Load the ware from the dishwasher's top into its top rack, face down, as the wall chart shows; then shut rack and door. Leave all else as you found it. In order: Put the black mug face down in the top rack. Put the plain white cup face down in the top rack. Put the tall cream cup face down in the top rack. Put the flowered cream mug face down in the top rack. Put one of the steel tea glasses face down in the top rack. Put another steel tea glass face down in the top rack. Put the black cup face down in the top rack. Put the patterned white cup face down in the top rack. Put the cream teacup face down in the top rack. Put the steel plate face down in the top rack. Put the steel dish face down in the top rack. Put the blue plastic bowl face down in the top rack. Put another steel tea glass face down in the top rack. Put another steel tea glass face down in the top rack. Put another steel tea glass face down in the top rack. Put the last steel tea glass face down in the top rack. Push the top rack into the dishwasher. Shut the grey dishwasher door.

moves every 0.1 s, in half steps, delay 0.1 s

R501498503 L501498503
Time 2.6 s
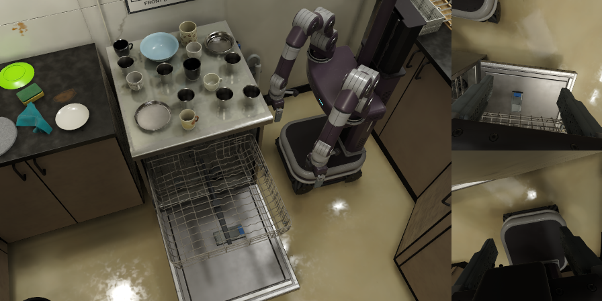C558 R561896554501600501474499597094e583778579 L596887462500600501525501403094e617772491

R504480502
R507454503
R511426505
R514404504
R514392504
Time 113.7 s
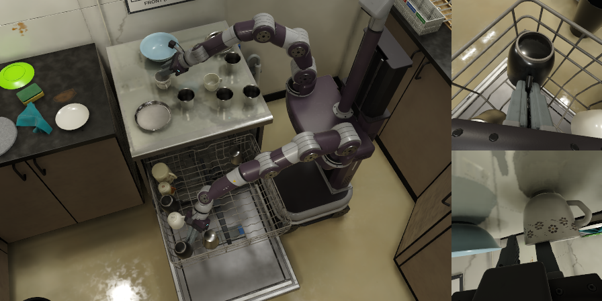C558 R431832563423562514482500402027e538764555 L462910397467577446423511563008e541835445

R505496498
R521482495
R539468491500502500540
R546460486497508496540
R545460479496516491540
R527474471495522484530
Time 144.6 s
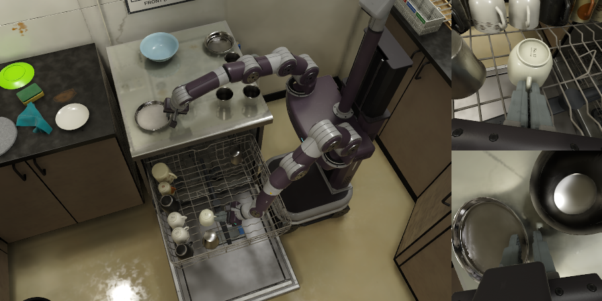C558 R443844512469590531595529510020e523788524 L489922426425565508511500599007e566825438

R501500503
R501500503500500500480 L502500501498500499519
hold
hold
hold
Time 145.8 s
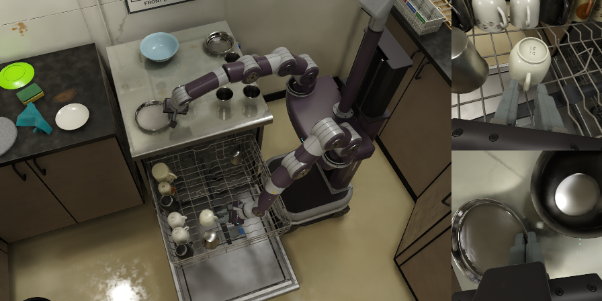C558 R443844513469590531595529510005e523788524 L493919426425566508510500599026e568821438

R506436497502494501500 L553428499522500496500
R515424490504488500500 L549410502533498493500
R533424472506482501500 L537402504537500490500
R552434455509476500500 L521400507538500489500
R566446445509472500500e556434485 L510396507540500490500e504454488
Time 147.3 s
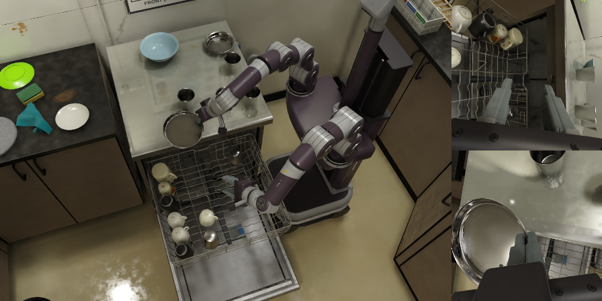C558 R475816484454585527576522561005e550765518 L499844433436548561497420560044e576773432

L459412534539500491500
L455418541539500491500
L452426547539500491500
R501498503500498500500 L447440556537498490500
L446454562534498491500
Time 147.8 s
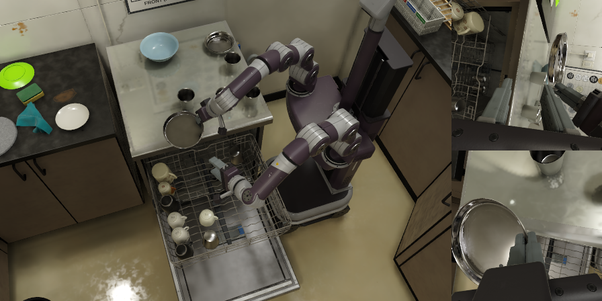C558 R475816484454585527576522561005e550765518 L487823442440529574490405529044e571772433

L453472557528500495500
L466488545520500497500
L483496527
hold
hold
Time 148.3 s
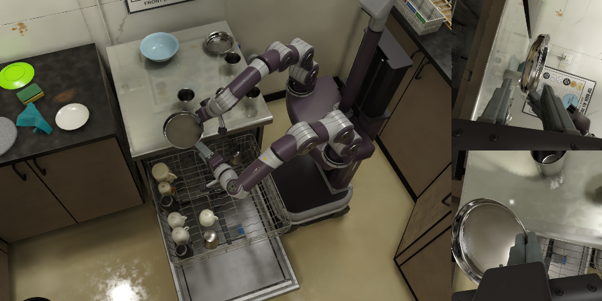C558 R475816484454585526576521562005e550765518 L476817454441516579484402508044e564775437

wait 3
L501498503
R500498500
hold
hold
R501496503
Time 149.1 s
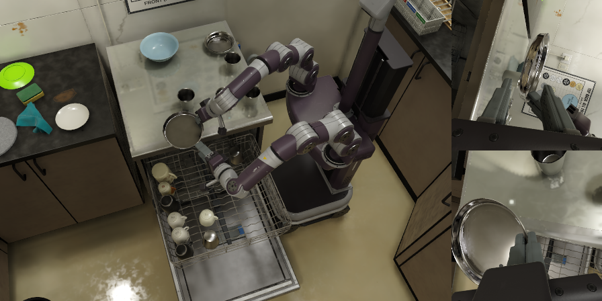C558 R475816484454585526576521562005e550765518 L476817454440516579485402508044e564775437

hold
L494502511500498500500
L483508527502498501500
L471512546502498501500
L463512555
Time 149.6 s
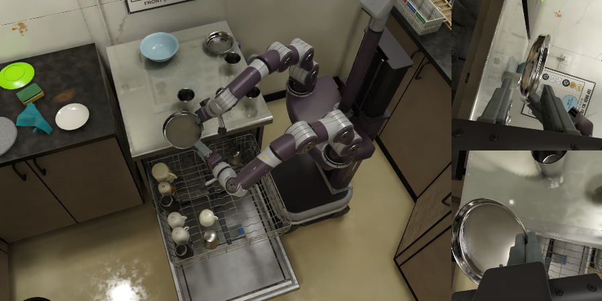C558 R475816484454585526576521562005e550765518 L474817457440515579485401507044e563776438

L464510553499498502500
L473506542
L482504529500498500500
L485502524
L489500517
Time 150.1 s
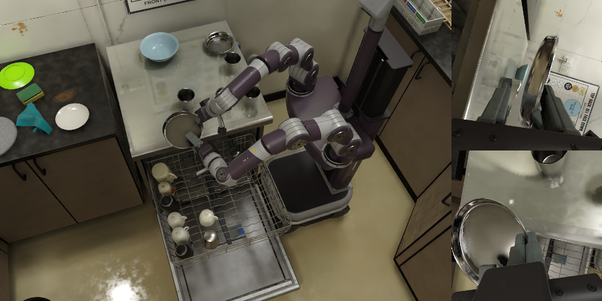C558 R475816484454585526576521562005e550765518 L466820468439515578485401507044e558779443

hold
hold
L504498502500500500460
L502498501500500500460
L501498503500500500461
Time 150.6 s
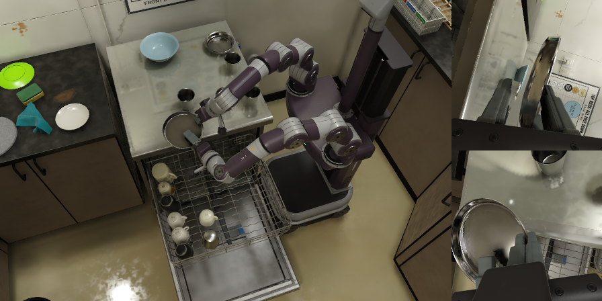C558 R475816484454585526576521562005e550765518 L464821470439515578485401507039e557780444

hold
hold
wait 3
R504498502500500500515
hold
L502498501
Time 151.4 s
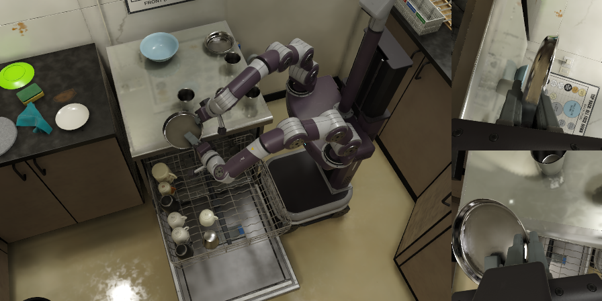C558 R475816484455585526576521561021e550765518 L464821470439515578485401507018e557780444

hold
hold
hold
R505488498
R518468492
R528446486501502503500
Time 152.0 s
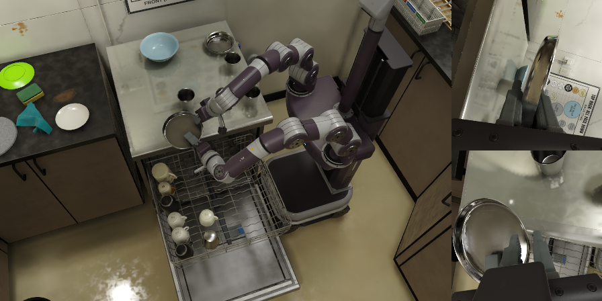C558 R476814484455585526576521562020e550765518 L464821470439515578485401507018e557780444

R534430484502502508500
R524416490507506517505 L497508505
R504410500511508526500 L487528511
R481412515514510533500 L480536512505498498500
R460416533515512535500 L478534511515492492500
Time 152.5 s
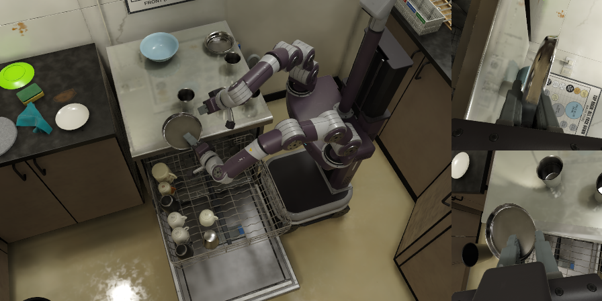C558 R480794481444576533575530560025e555762516 L462825471439515578485401507018e555782445

R446424553515512535500 L481526510526488487500
R439432571513512534500 L482522508529486484500
R436444584511510533500 L482518504532486483500
R440458595511508531500 L481516501532486483500
R447470603510506528500 L482512499534486484500
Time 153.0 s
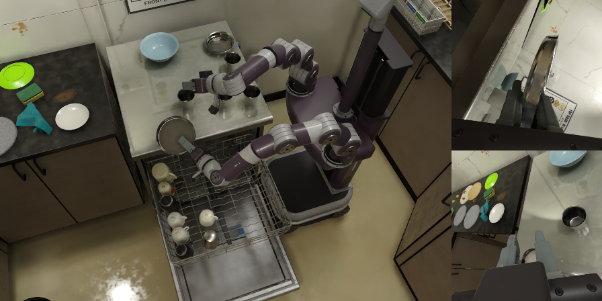C558 R465776497428552546569545556025e553761518 L456832473432504573473406480018e551790445

R457482609507504524500 L483510498534486484500
R469494611506504519500 L484510496532486483500
R481504615503502515500 L485508494534486484500
R491514613501500512500 L489508492533486486500
R501520612498500508500 L490506490533486486500
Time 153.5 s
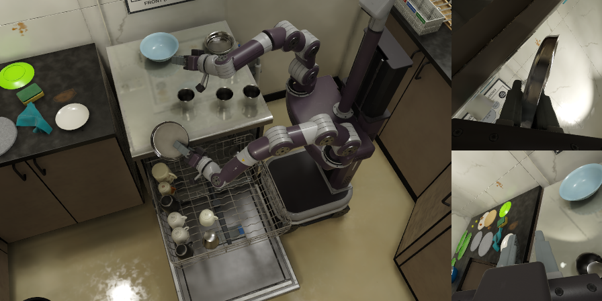C558 R455774526422536551562555557025e557755534 L451835471423493564464422449018e548795447

R511528610498498504500 L490506490533486486500
R521532609497496501500 L491506488533486486500
R528536604496496500500 L493506487533486486500
R533538602495496497500 L494506485534486487500
R540542599494496494500 L495506484534486487500
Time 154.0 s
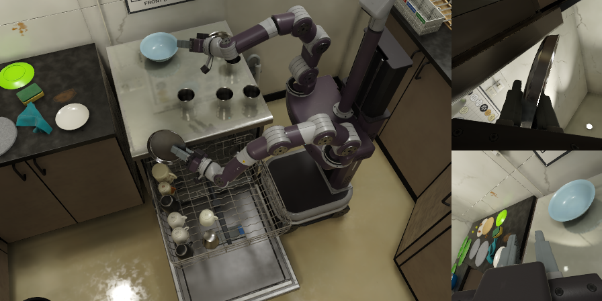C558 R458782555419535547558558557025e568751548 L449837468415486550463447423018e547798449

R544544595492496493500 L498506483533486489500
R548544592493494492500 L501504482533486489500
R553544588493494492500 L502506480533486489500
R556548585492494489500 L503508477533484489500
R557548583491494488500 L506508476534484491500
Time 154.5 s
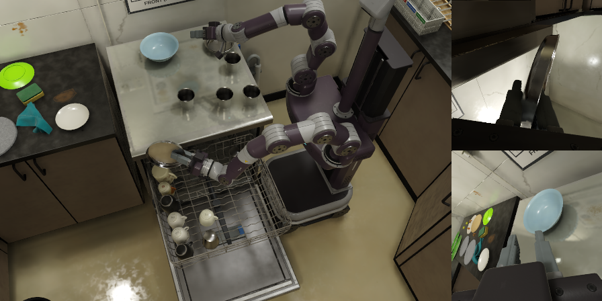C558 R470795580419543540558558557025e582748555 L448840463407483533470479407018e547799451

R558546577491494488500 L508506477533486493500
R556544569492494486500 L510506478531486494500
R556544564492494486500 L511508479529486493500
R561548567492492486500 L513510475531486494500
R568552571491490484500 L517512473532484495500
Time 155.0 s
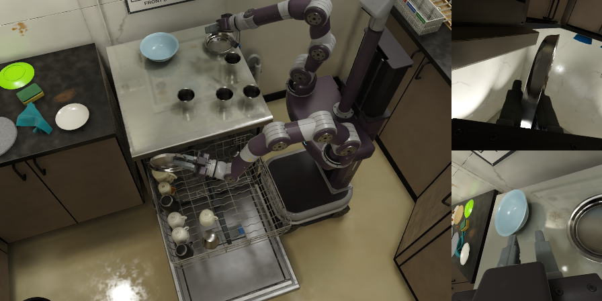C558 R484807599422555529561556556025e586745555 L450843456403482515483509402018e547798453

R571552570489490483500 L522512471532482495500
R574554570488488480500 L526514469534482496500
R576556566487486477500 L527516467533482498500
R577554564487486474500 L530516466535480498500
R572550555485486474500 L534518466535480498500
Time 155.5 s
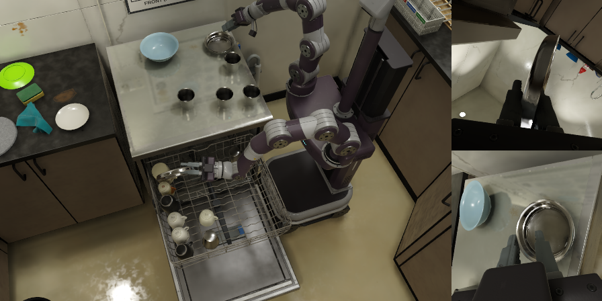C558 R503821617430570513563552558025e581744561 L457847448401485494499540408018e548798456

R565542544483486473500 L539522466534480500500
R544528528487488477500 L540522465531478501500
R523514512492490482500 L542524464531476501500
R509504505497494489500 L546528461533476502500
L547528464532476504500
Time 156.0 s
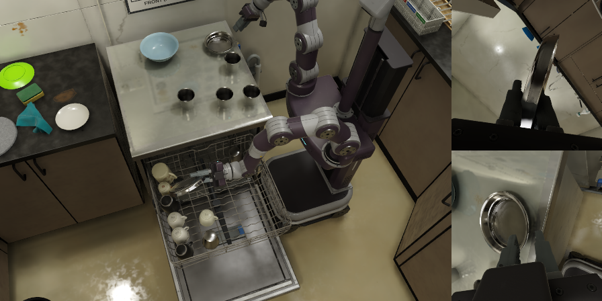C558 R515829625445583496566546559025e576746574 L467854439405490470516566426018e550797458

L549528465529476505500
L551530464529476505500
L550532466528474506500
L552534467530474507500
L552534467528474506500
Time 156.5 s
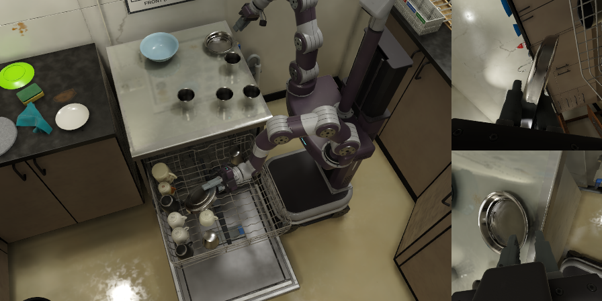C558 R515829626445584497566546560025e575746575 L480863430415498448526584453018e550799461

L551536469528472506500
L551538469527472508500
L550540470526472507500
L550542470526472507500
L549542472527470508500
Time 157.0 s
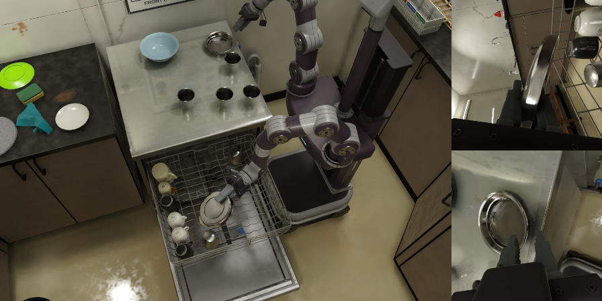C558 R515829626445584497566546560025e575746575 L494873422430508429528594482018e550802463

L547542476526470507500
L545544476526472507500
L540548476525470509500
L536548479525470509500
L532548483523472508500
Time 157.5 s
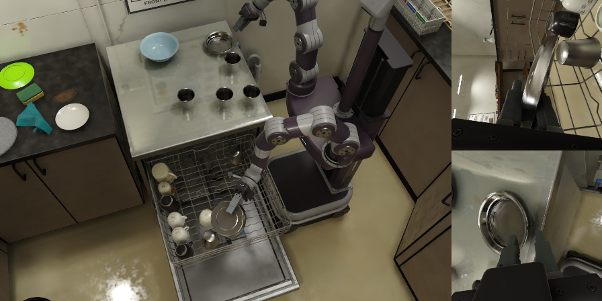C558 R515829626445584497566546560025e575746575 L506886416450521416521597512018e550806464

L526546485521474507500
L516540488516480504500
L509534491510486503500
L506520497506494501500
hold
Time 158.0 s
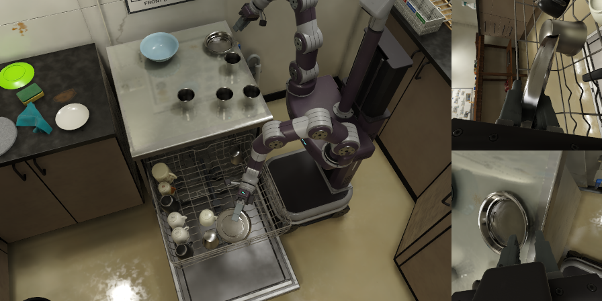C558 R515829626445584497566546560025e575746575 L510897413465532412512595529018e548812464

L503498499
hold
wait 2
R504498497 L501498498
R505498496
hold
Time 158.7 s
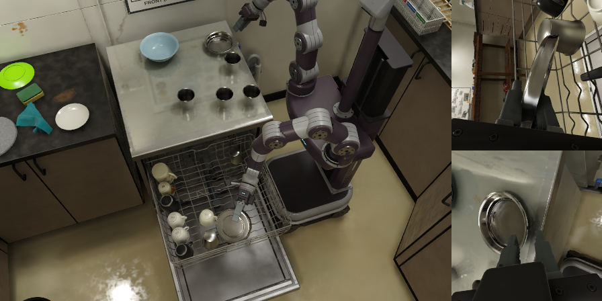C558 R515830626445584497566546560025e576746575 L510897413465533412513595530018e548812464

hold
hold
R489514499 L504516497
R478532499 L506532494
R473542499 L506536494
R473540499 L503530495
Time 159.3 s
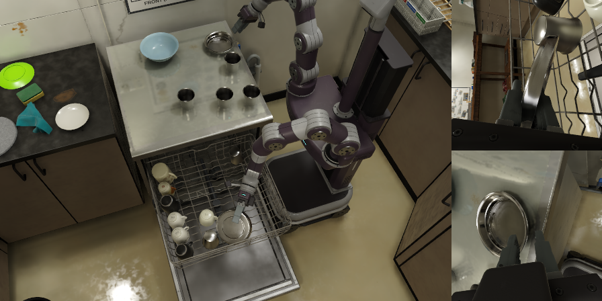C558 R513833625445584496566546560025e574747577 L511901412465532412513595530018e547816463

R478534499 L503524495
R482526499 L504518497500500500510
R487520500 L504510497500500500503
R489516499500500500475 L504504502
R496510500 L507508513505502498500
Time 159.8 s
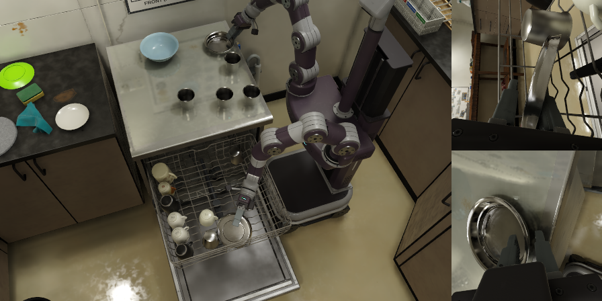C558 R507842625445584496566546560025e568751582 L511907411465532412513595530023e547822463

R498502499 L512518525509502496510
L513524530512500495500
L513524530515500494515
L513522527515500494500
R504500500 L512520525515500494506
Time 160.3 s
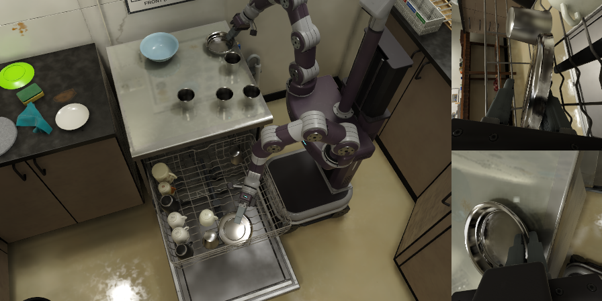C558 R506843625445584496566546559009e568751583 L514912417466541415516591537037e547821466

R504482500 L511518522515500494500
R501456498503498499500 L509516521515500494500
R494428490504494502500 L508516518515500494500
R485416478504486505500 L508514514512500495500
R467418455505480507500 L507514513511500497500
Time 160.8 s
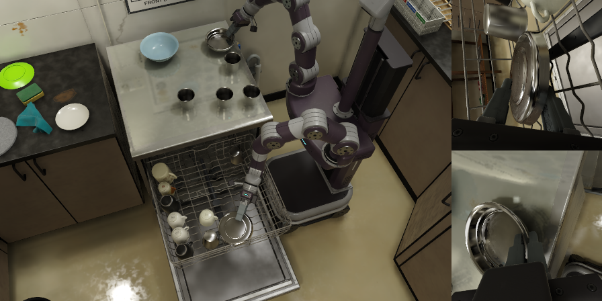C558 R505835625445584496565545561008e570749579 L516917423468553421521585549043e547819468

R452432433505476507500 L507512513509500496503
R443446417504476509500 L508506515
R442460409504476509500 L510500519503500499500
R446470402502476508500 L510496519
R450476400502478508500 L510494519
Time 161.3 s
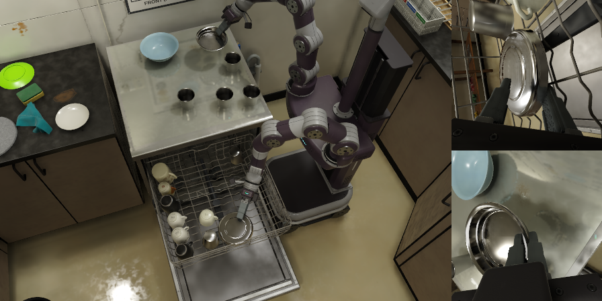C558 R493819607442581490549545575008e572745569 L518920428469558425523581554046e547819470

R453482397501478510500 L509480521
R456486392500478509500 L511462522
R460488390500478509500 L513444525
R464492390501480507500 L512430529501504503504
R470494388501480507500 L502414533501516507500
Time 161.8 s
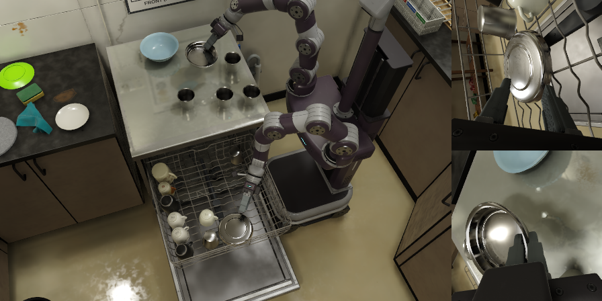C558 R480816580440577480530545584008e572744562 L520912434469559425523581554046e549811476

R472494385498480508500 L493404535500524509500
R477494387498480508500 L482400529501528510500
R480496387498480508500 L475394525501532510500
R483498384498480508500 L472392521499532511500
R486498383498480508500 L473394517496532512500
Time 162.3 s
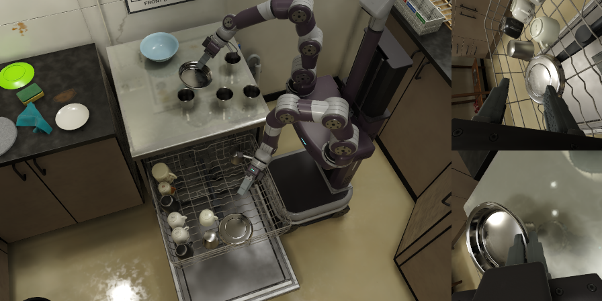C558 R473815550440574470513546588008e570745558 L517887442449556435528582550050e560787477

R490500383498478508500 L473392517496534512500
R495500383496478507500 L475394516494536511500
R499500384496480507500 L480394516494536511500
R503500386495480509500 L485398515493534510500
R507502383495478509500e492506489 L489400517491534509500e561438476
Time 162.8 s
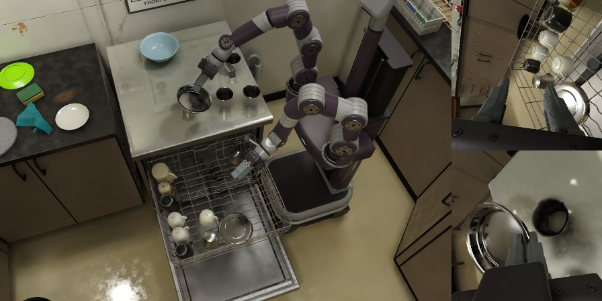C558 R470816519442570459494547588008e566746552 L511860447426549453534587537050e577767471

R511502383495476509500e480510473 L491402516490536510500e550440479
R515500385493474508500e477508471 L498408517488536509500
R517500393493474508500 L501414519488534509500
R516498424493478508500 L506422519486534508500
R513498455494482506500 L507426520484534509500
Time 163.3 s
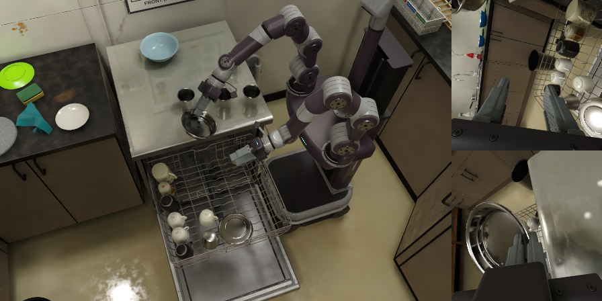C558 R473817489447564444472549583008e561748545 L509835452411539475536592517050e594753466

R508498481 L508434523484532509500
L505440523482532508500
L501448523482532508500
L497460523480532507500
L484474525480530507500
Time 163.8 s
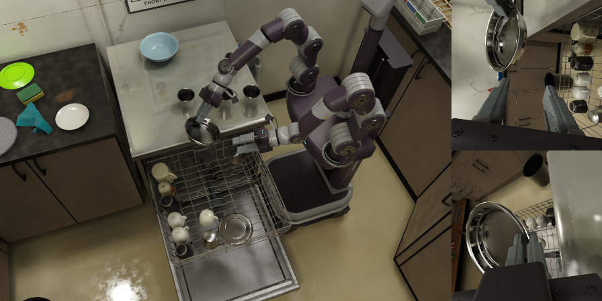C558 R474817483451562439464550579008e560750544 L510819458405530498530595492050e608748464

L471484523480528507500
R500498500 L464496519485522506500
L466502513491514504500
L477502508494508503500
hold
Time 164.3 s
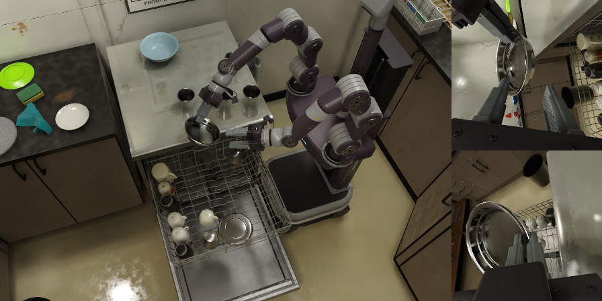C558 R474817483450562439464550579008e560750544 L503816463404526514521594472050e602748463

hold
L504498500
hold
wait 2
R501498503
hold
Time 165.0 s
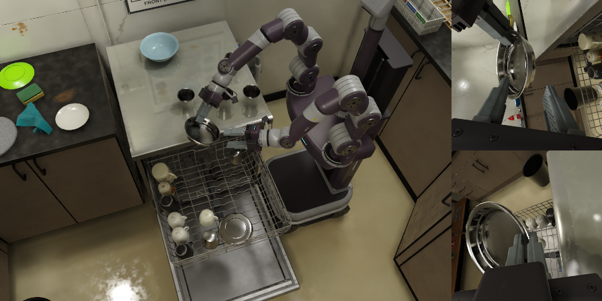C558 R474817483450562439464550579008e560750544 L502816463405526515520593470050e601749462

hold
hold
Re504510502 L481508506
L458516511501500503500e454520498
L441520513e434520496
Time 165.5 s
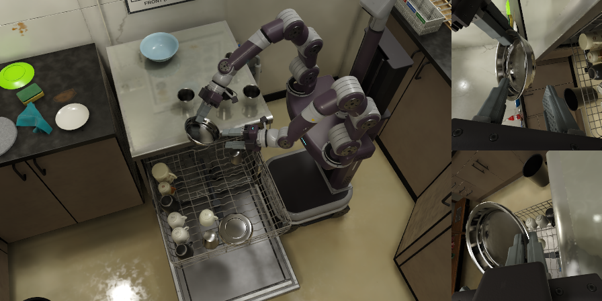C558 R474817483450562439464550579008e560751544 L499817464404525515520593470050e599750462

L434518512499500502500e430520499
L446516512e447520501
L461508509e462516502
R504496500 L472504505e474512502
L478504504e477510501
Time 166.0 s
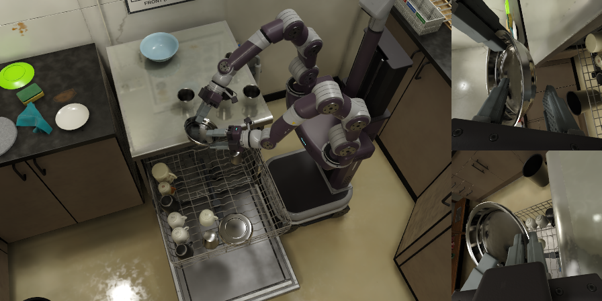C558 R474817483450562439464550579008e560751544 L484821466404525515519593470050e585755462

L487502502e486506501
Le495502502
hold
L504498502499500502460
L502498501500500500460
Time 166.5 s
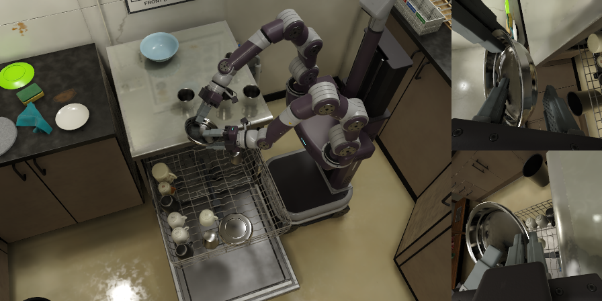C558 R474817483450562439464550579008e560751544 L482822467404524515519594470050e582756462

L502498501500500500460
L503498499500500500476
hold
hold
R502496501499498502516
hold
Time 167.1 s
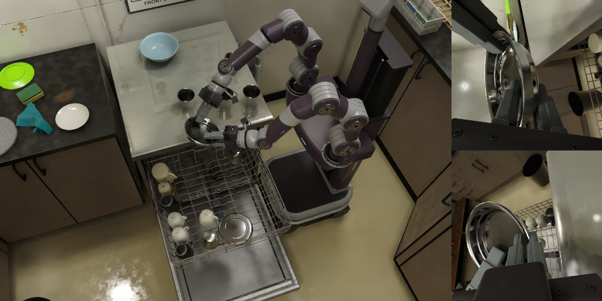C558 R474817483451562439464550579008e560751544 L482822467404524515519593470024e582756462

R502498501 L502498501
hold
hold
hold
R505496503
R515484515
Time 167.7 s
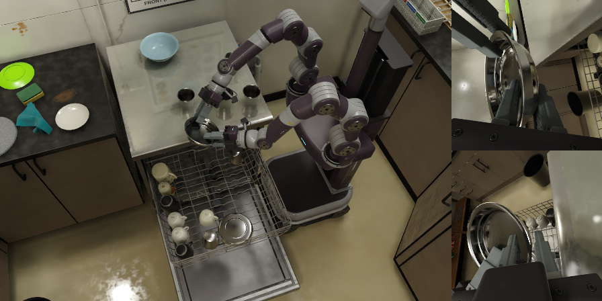C558 R474817483451561438463550579024e560751544 L482822467404524515519593470024e582756462

R525470529
R535456544504498502500
R539450558510496507507 L501500498
R528454570520492513500 L490512485
R510466578527488517500 L479526472499500502500
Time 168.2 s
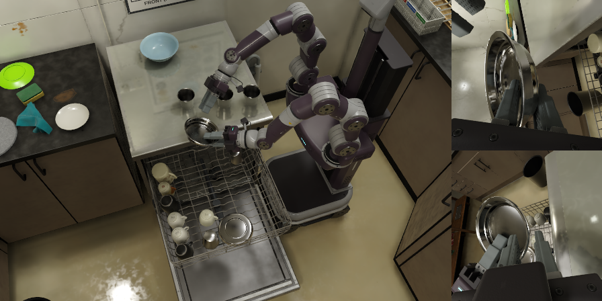C558 R481809493450562439461547579032e570747550 L482822467404524515519593470024e582756462

R492480582531486519500 L473536462488504505500
R481494585533486518500 L472540460476506510500
R471502591534486516500 L474540461470506513500
R466510593534486516500 L479538464466508516500
R461516597535486515500 L485534469465508515500
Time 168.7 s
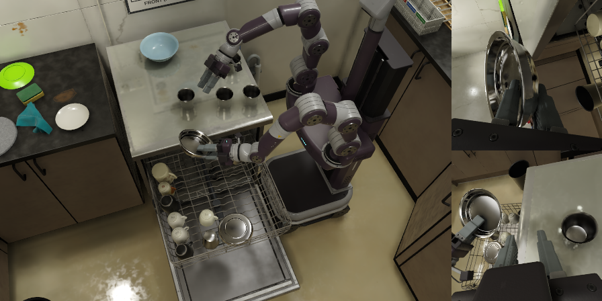C558 R478804514446568450445517582031e575745554 L474832457404521516512589456024e570764456

R458520598536486513500 L489530474465508515500
R456524601536486513500 L494528478465508515500
R457526604537486511500 L496526482465510515500
R458528607539488508500 L500524484465510515500
R459530610539488508500 L503522486465510515500
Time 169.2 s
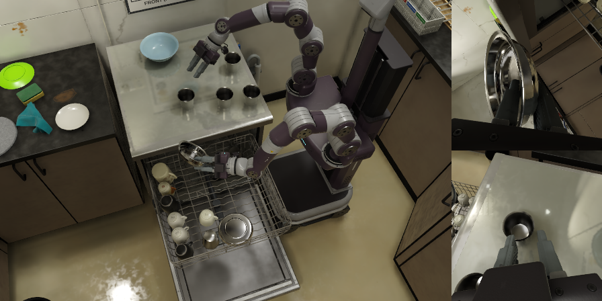C558 R466810540444574464433485573031e565747557 L471841450403514518497570428024e563775450

R462530609538488505500 L506520489465508515500
R467528607539490503500 L508518493466508516500
R470528606540490501500 L510518494465510515500
R474528602538490500500 L512518495466510513500
R477526597539492499500 L514518496466510513500
